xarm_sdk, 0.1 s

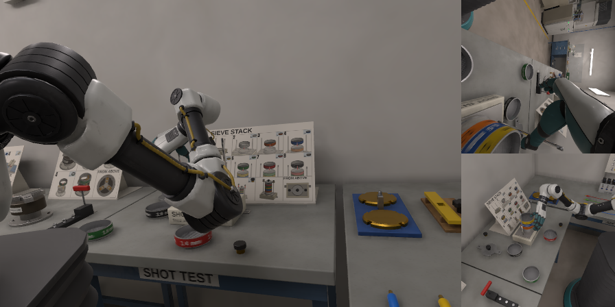R 543 -244 198, 65 15 -74, -28 96 -5, 96, tips 15 -18 119, 21 112 121, 4 113 122, -13 113 118, -29 110 98. Base. Camera -370 -375 367, 98 -6 -17, -8 -99 -11
arm.set_servo_cartesian([543.0, -243.8, 198.4, -176.4, 41.8, -161.5])
arm.set_gripper_position(850)
arm.move_thumb(14.9, -18.4, 119.2)
arm.move_index(21.0, 111.9, 120.7)
arm.move_middle(3.5, 112.8, 122.0)
arm.move_ring(-12.9, 113.3, 117.9)
arm.move_little(-28.5, 110.4, 97.6)
base.move(0.0, 0.0, 0.0)

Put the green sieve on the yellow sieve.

arm.set_servo_cartesian([543.0, -191.4, 183.8, -176.8, 42.4, -156.8])
arm.move_thumb(14.9, -20.1, 118.3)
arm.move_index(21.0, 113.5, 119.9)
arm.move_middle(3.5, 114.4, 121.2)
arm.move_ring(-12.9, 114.8, 117.2)
arm.move_little(-28.4, 111.7, 97.0)
